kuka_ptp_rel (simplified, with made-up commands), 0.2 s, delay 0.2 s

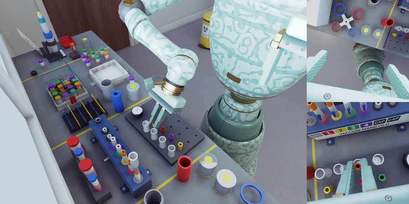R joints 87 20 -101 108 73 -98 127, 508 -45 104, 54 -2 -84, -4 -100 0, 12. L joints 142 47 -110 99 164 -124 92, 445 258 410, 0 0 -100, 0 -100 0, 110. Torso joints 321. Base. Camera 768 296 657, -41 -55 -73, -77 64 -4

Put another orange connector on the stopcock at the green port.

R: PTP_REL {A1 0.30, A2 -1.90, A3 2.57, A4 -9.64, A5 0.77, A6 4.17, A7 -8.39}
R: GRIP(8.4)
